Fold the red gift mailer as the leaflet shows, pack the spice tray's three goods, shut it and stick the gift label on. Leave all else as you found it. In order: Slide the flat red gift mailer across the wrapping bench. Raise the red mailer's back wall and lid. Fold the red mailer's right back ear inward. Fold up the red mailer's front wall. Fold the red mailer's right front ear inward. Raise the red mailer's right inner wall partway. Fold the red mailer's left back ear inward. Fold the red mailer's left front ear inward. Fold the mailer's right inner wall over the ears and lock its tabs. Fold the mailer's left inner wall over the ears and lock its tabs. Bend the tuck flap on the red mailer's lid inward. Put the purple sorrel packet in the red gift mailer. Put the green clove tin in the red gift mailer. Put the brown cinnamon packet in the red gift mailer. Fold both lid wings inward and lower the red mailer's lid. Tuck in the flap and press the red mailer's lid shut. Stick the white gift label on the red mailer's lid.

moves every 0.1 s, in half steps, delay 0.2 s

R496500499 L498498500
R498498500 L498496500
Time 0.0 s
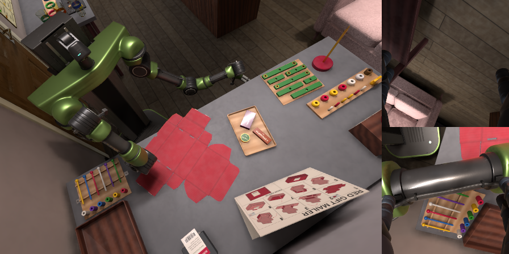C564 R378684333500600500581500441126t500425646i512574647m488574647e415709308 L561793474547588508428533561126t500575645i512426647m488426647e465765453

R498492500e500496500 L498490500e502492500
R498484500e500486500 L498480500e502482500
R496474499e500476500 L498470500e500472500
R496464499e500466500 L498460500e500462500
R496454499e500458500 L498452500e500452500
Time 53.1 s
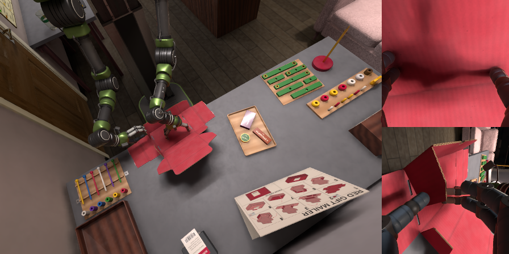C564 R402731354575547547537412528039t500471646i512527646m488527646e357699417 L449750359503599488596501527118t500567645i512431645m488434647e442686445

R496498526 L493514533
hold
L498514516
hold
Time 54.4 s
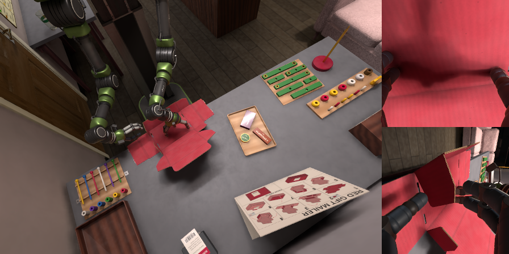C564 R395733358576546546537411529044t500468646i512530646m488530646e355700423 L448750363503599488596501528119t500568645i512429645m488434647e442689450

R395548503515532470500
R399554504513536468500
R417572504513536468500
R438588505513538468500
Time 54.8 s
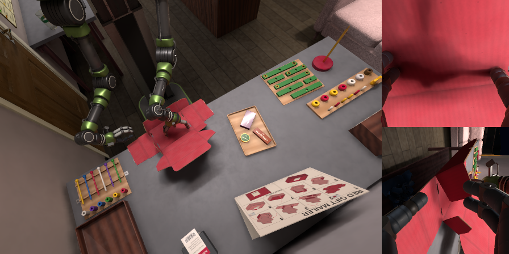C564 R379739357587533538528406518045t500469646i512530646m488530646e350701425 L447750363503599488596501527119t500568645i512429645m488434647e442689450

R462606504513538468500
R477614501513538468500
R488616499512534472500
R493614494510530475500
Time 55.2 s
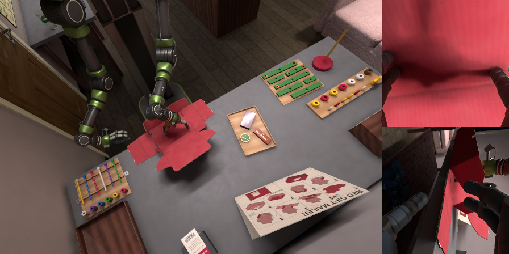C564 R369753357597514521513401507045t500469646i512530646m488530646e346700424 L447750363503599488596501527119t500568645i512429645m488433647e442689450

R506596483507520485500
R519576467503514495500
R531546460
R534520458501504506500
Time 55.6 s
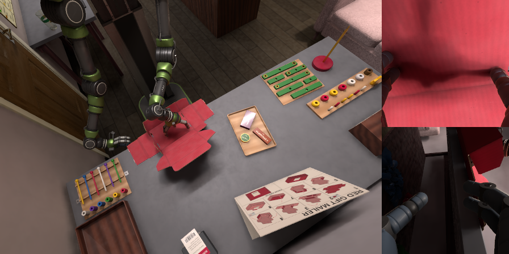C564 R369769355600500507500400501045t500469646i512530646m488530646e340697414 L447750363503599488596501527119t500568645i512429645m488433647e442689450

R525482469501500506500
R513448480501496504500
R502420490500490500500
R499404496499482506500
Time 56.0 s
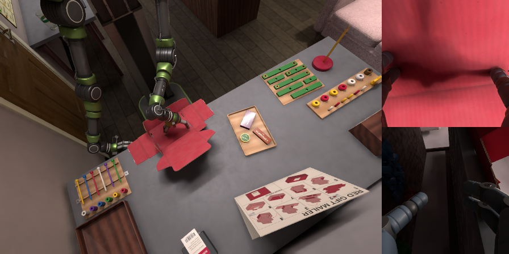C564 R373772348600502505502400500045t500469646i512530646m488530646e337691402 L447750363503599489596501527119t500568645i512429645m488434647e442689450

R500398498495474511500
R508394500491468521500
R518392500489464524500
R532394503486460526500
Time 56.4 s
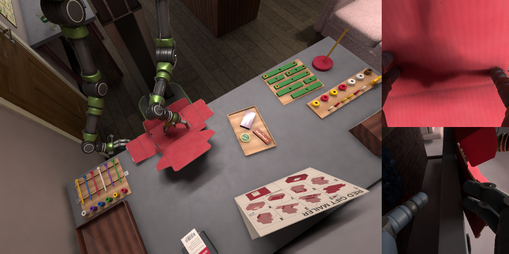C564 R373758348599506515506400502044t500469646i512530646m488530646e342696412 L447750363503599488596501527119t500568645i512429645m488434647e442689450

R542396505485458523500m500501501
R547414508485460519500m500502501
R548432506485464513500
R546450506486468507500
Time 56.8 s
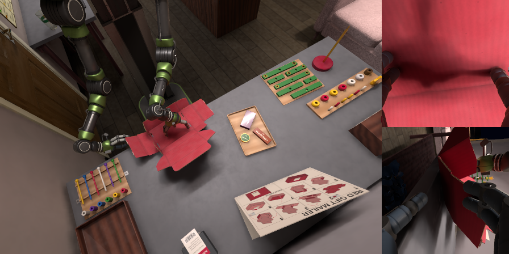C564 R377743348592521533518402511044t500469646i512530646m488529647e346698415 L447750363503599488596501527119t500568645i512429645m488434647e442689450

R546458504487472503500
R554460514486476499500m500502500
R568460525485480493500
R579464540483488486500
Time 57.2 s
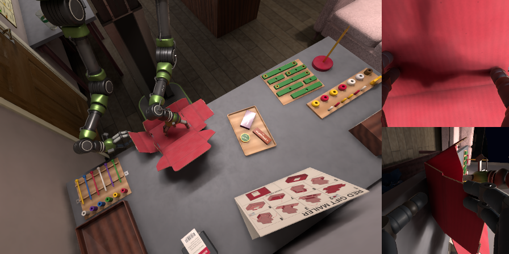C564 R384735349584528547520404522044t500469646i512530646m488530647e349697413 L447750363503599489596501527119t500568645i512429645m488434647e442689450

R588470548483496484500
R583478549481502492500
R574484547481506504500
R552490534483506511500
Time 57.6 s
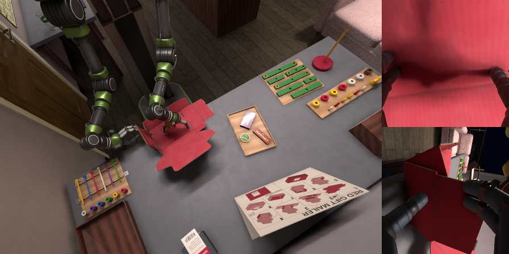C564 R395729355582527550512406531045t500469646i512530646m488530647e352699418 L447750363503599489596501527119t500568645i512429645m488434647e442689450

R526496520
R487500493504500501500
R446508468516496493500i500501501m500499500
R411520448523498497500
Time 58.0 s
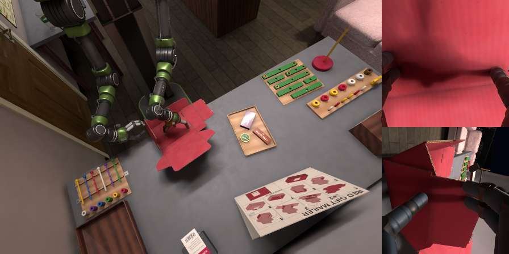C564 R403728359582534545517409538045t500469646i512530646m488531647e354701427 L447750363503599488596501527119t500568645i512429645m488434647e442689450

R392532441525502506500
R398528469516506510500
R414518510506508510500
R431508544494508507500
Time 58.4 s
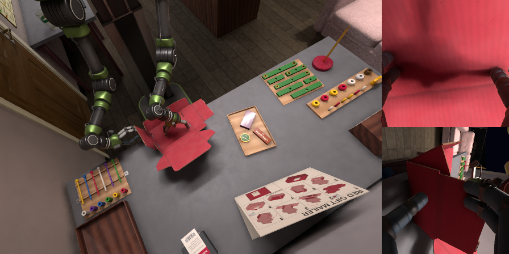C564 R391731352583528549516405528045t500469646i512531647m488531647e352699418 L447750363503599489596501527119t500568645i512429645m488434647e442689450

R441500563487508505500t500498500i500502500m500502500
R470480561479510510500t500489500i500510500m500511500
R503452552472510514500t500488500i500512500m500512500
R533430544469510520500t500490500m500510500
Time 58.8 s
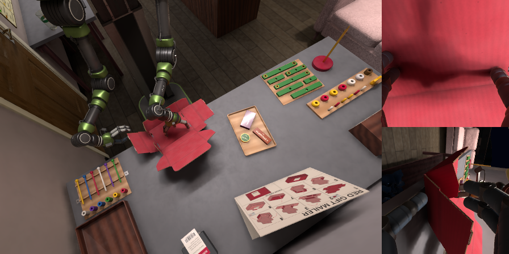C564 R379733357584532544521407529047t500468646i512531647m488531647e350700421 L447750363503599488596501527119t500568645i512429645m488434647e442689450

R549418539469510522500
R553414538469508520500
R551416536469508518500
R539434527475506513500
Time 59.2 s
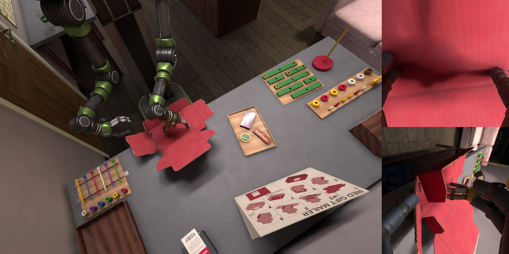C564 R383724364582547533532415542069t500456646i512542647m488542647e352703435 L447750363503599488596501527119t500568645i512429645m488434647e442689450

R525458518
hold
hold
hold
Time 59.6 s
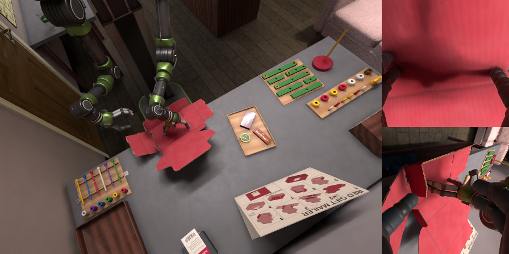C564 R389714367579557524539424551069t500456646i512542647m488542647e353703442 L447750363503599488596501527119t500568645i512429645m488434647e442689450

hold
R520498494498500508500 L501496506t500498501i500505502m500502500
R540496486494500517500 L501478506t500490502i500511503m500508501
R556492480490502525500 L501460506t500477503i500521504m500518502
R562490479488502526500 L505448507498500502500t500464501i500530504m500526503
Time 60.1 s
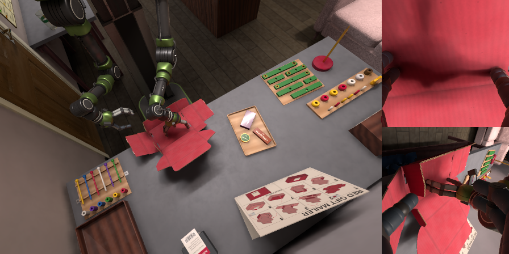C564 R389714367579557524540424551069t500456646i512542647m488542647e353703442 L447750363503599489596501527119t500568645i512429645m488434647e442689450

R562490479488502526500 L523448524491498512500t500465497i500529500m500527500
R562492481486502526500t500503500i500498500m500498500 L548456541484498525500t500510497i500494498m500495498
R564500477486500526500t500506500i500496500m500496500 L569462558478496536500t500514498i500493497m500495497
R571508475486500528500t500503500i500498500m500498500 L582464565474496541500t500507499i500499498m500501498
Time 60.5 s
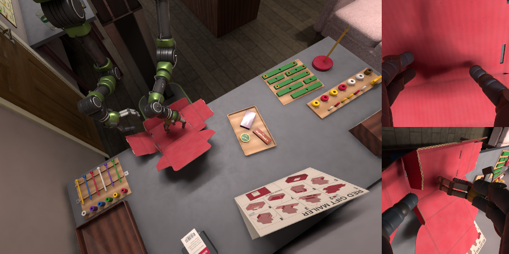C564 R398713364571568520549432555069t500456646i512542647m488542647e354703438 L448744364502599488596502527060t500535647i512457649m488458649e443690452

R585520468484500533500t500507499i500494499m500494499 L585468568472496545500t500490499m500509499
R598530464481500541500t500499500i500500499m500500499 L588472567472498545500i500511500m500512500
R609542469478500544500i500501500m500501500 L591480561472498545500t500488500i500512500m500512500
R613552478477500548500 L596486556472498545500t500495500i500512500m500511500
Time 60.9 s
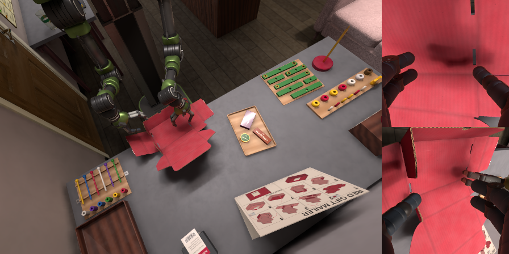C564 R408715359560579515559444559062t500461645i512539647m488539647e358702433 L459739373482595476593524528068t500542646i512456647m488458647e450697466

R603562486478500544500 L594494547472496541500t500495500i500511500m500505500
R571548495485500531500 L569498532t500496500i500505500m500504500
R537530498490500518500 L537500516488498516500t500491499i500505499m500506499
Lt500480494i500513496m500516496
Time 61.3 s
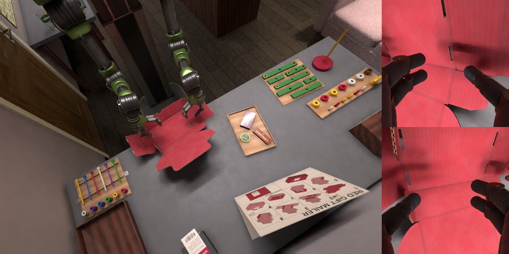C564 R424722355539592506570467564063t500459646i512540647m488540647e367700426 L472736381461584462584549523046t500532646i512468647m488470647e456701479

Lt500501500i500501500m500501500
Lt500506501m500496501
hold
hold
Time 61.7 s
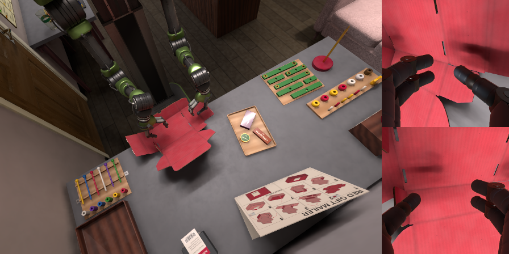C564 R428726354531595502572475565064t500459646i512540647m488540647e370699426 L477736383456579458580556521023t500519643i512478645m488480645e457701481

R506506501497500503500 L509500504497500503500
R512514501496500507500 L517502506496500507500
R519522498494500511500 L526504510494498511500
R523528497493500513500 L531506509493498513500
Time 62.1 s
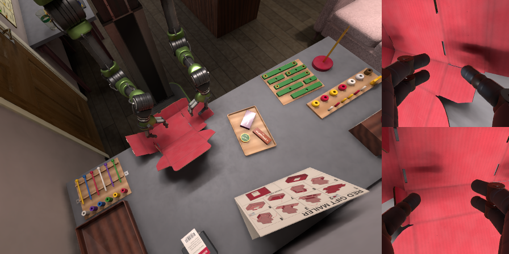C564 R429727354531595501572475565064t500459646i512540647m488540647e370699426 L477736383456579457580556521039t500529645i512472647m488473647e457701481

R528554494489500522500 L547512500487498520500
R531582488485500531500 L564520488481498531500
R527600488484500533500 L571528467477498538500
R521604488486500528500 L569532450474496541500
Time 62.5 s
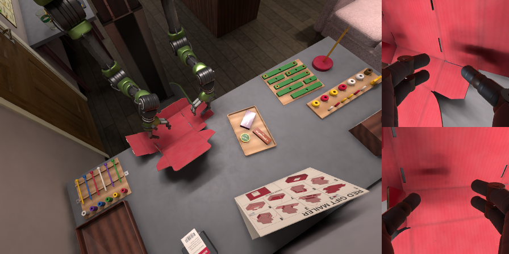C564 R432731353525597498573483566064t500459646i512540647m488540647e373699425 L482737384451574454576562520039t500529645i512472647m488472647e458701482

R510590490490500518500 L547530435475496540500
R504572493 L522526427478496534500
R499546496 L487516428485496523500
L457504437
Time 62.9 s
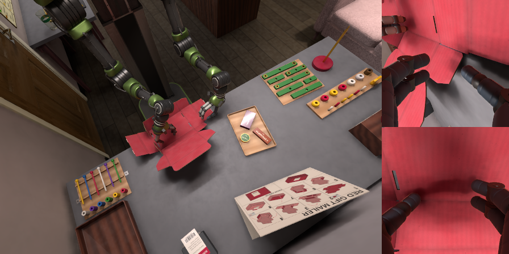C564 R435746351509599491575499566064t500459646i512540647m488540647e378697424 L492741377437556446561579512039t500529645i512472647m488472647e466699476

L446484468497498505500
L447464499
Ri500500503 L452454522
Rt500499500 L452454530
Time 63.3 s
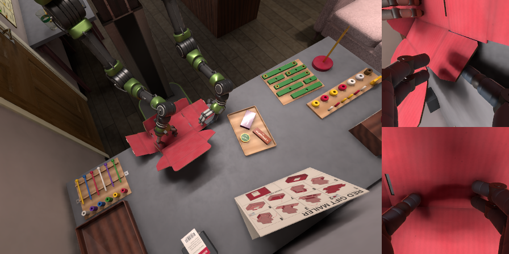C564 R436749351508599491575500566064t500459645i512540645m488540647e379697423 L488742367433546441552585507039t500529645i512472647m488472647e469696470

L446462529
L440470522
Ri500500504 L436478512t500498500
L432486503
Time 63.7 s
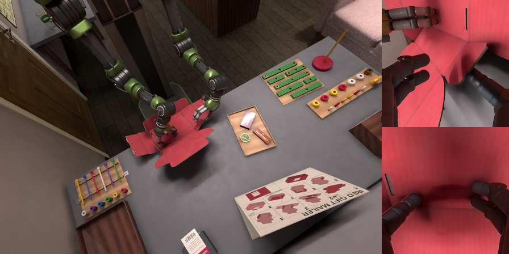C564 R436749351508599491575500566064t500459645i512540645m488540647e379697423 L481736371433546441552585507041t500530645i512472647m488472647e464699476

L432496493
Rt500499501i500500504 L432504485
L436512476
L442518467
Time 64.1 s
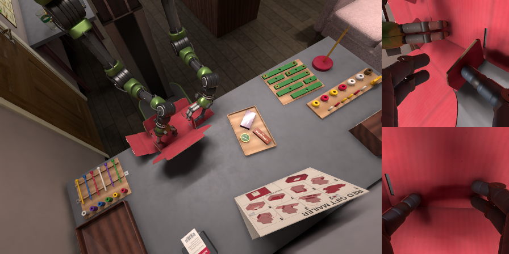C564 R436749351509599492575499567064t500459645i512540646m488540647e379697423 L471733372433546441552585507040t500529645i512472647m488472647e460701480

L454524459
L463526453
L474532449
Rt500498500 L485534449
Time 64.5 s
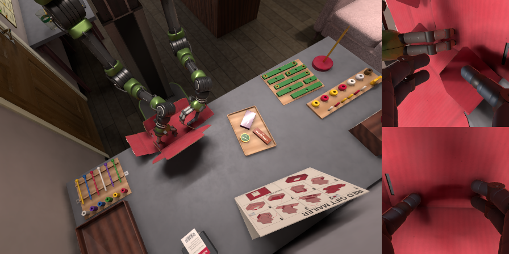C564 R436749351509599492575499567064t500459646i512540646m488540647e379697423 L462735368433546441552585507039t500529645i512472647m488472647e458701479

L490530461
Ri500501503 L497516477
L503494507t500501501
L509472535
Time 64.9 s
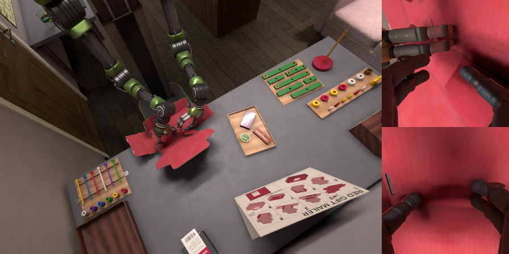C564 R436749351509599492575499567064t500459646i512540646m488540647e379697423 L459740361433545441552585507039t500528645i512472647m488472647e459699473

L526460557
L548458568t500501500
L574462562
Rt500498499 L590470549
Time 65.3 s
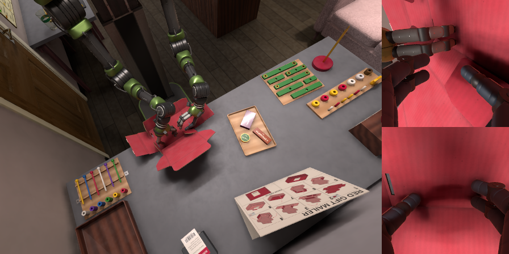C564 R436749350509599492574498567064t500459646i512540647m488540647e379697423 L460738364433546441552585507039t500529646i512472647m488472647e458700476

L576480529
L548488515
Rt500501500
hold
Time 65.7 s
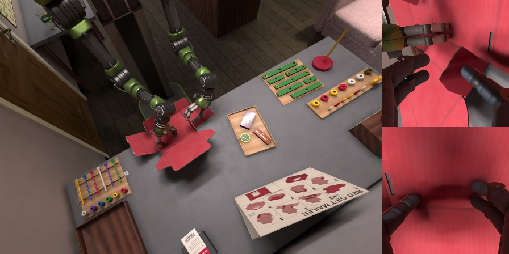C564 R436749350509599492574498567065t500457645i512540647m488540647e379697423 L471732372433545441552585507040t500529646i512472647m488472647e460701480

hold
hold
hold
hold
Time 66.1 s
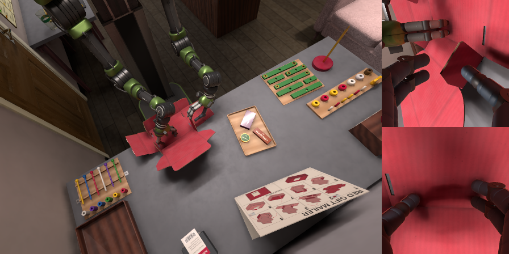C564 R436749350509599493574498567065t500458645i512540647m488540647e379697423 L474732373433545441552585507040t500529646i512472647m488472647e461700479

L498502498
L499504496
hold
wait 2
L500504537503500503500
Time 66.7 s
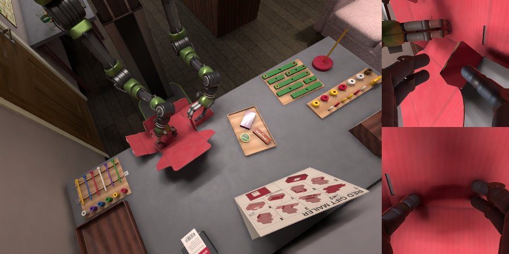C564 R436749350509599493574498567065t500458645i512540647m488540647e379697423 L474732373433545441552585507040t500529646i512472647m488472647e461700479

L500506574507500504500
L501510609509500506500
L497510622511500506500
L499510627512500509500
L495512624512500509500
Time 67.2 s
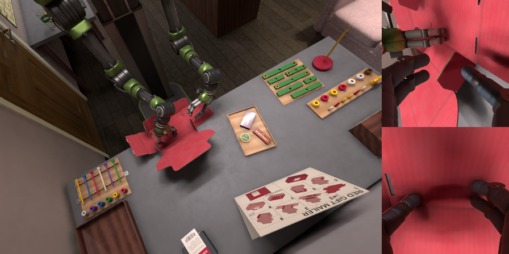C564 R436749350509599493574498567065t500458645i512540647m488540647e379697423 L474733381432546442551586509040t500529646i512472647m488472647e459702485

Ri500501502 L485516622512502509500
L470520616512502509500
L450526608512502509500
L429528589512502509500
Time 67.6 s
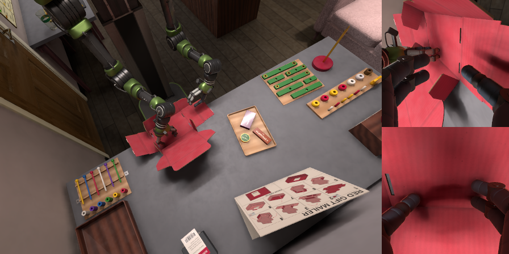C564 R436749350509599492574498567065t500458645i512540646m488540647e379697423 L474734401431546445547587515040t500529646i512472647m488472647e452703496

L412522544512500509500
Rt500501501i500501503 L408512498513500507500
L439492460
L480478442
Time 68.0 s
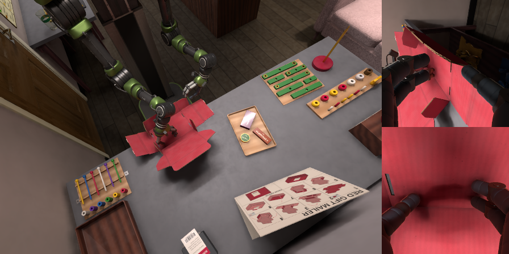C564 R436749350509599492575498567065t500458645i512540646m488540647e379697423 L465738415428547448543588520040t500529646i512472647m488472647e443703507

L506468434
L514468436
L506470436
L495476438t500499499
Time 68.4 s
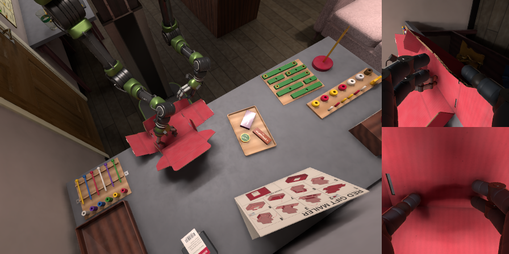C564 R436749350509599492575499567064t500459646i512541646m488540647e379697423 L458736409428547450541588523040t500530646i512472647m488472647e446703505

L483482437t500498499
L473488439
Rt500501500 L464496443
Rt500501499 L456502449t500497500
